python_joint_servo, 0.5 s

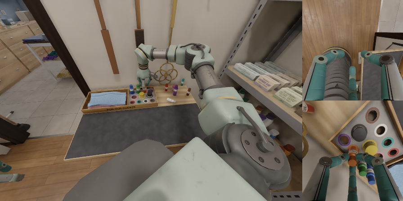R joints 98 44 -106 75 -115 94 100, 602 -352 92, 9 -4 -99, 14 99 -3, 20, tips 0 -18 147, 15 9 147, -16 9 147. L joints 126 64 -125 134 -116 89 41, 390 301 145, 18 1 -98, 98 1 18, 48, tips 0 32 147, 27 -16 147, -28 -16 147. Torso joints 268. Base. Head -36 46. Camera 91 -47 545, 56 -41 -72, -58 -81 0
right.servo_j([1.711, 0.770, -1.845, 1.302, -2.003, 1.637, 1.746])
right.gripper.move(0.020)
right.move_thumb(0.000, -0.018, 0.147)
right.move_index(0.015, 0.009, 0.147)
right.move_middle(-0.016, 0.009, 0.147)
left.servo_j([2.205, 1.113, -2.176, 2.338, -2.023, 1.550, 0.719])
left.gripper.move(0.048)
left.move_thumb(0.000, 0.032, 0.147)
left.move_index(0.027, -0.016, 0.147)
left.move_middle(-0.028, -0.016, 0.147)
torso.move(0.268)
base.move(0.000, 0.000, 0.000)
head.move(-0.621, 0.800)

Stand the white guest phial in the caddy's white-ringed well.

right.gripper.move(0.033)
right.move_thumb(0.000, -0.025, 0.146)
right.move_index(0.022, 0.012, 0.147)
right.move_middle(-0.020, 0.012, 0.147)
left.move_middle(-0.027, -0.016, 0.147)
base.move(0.000, 0.000, 0.001)
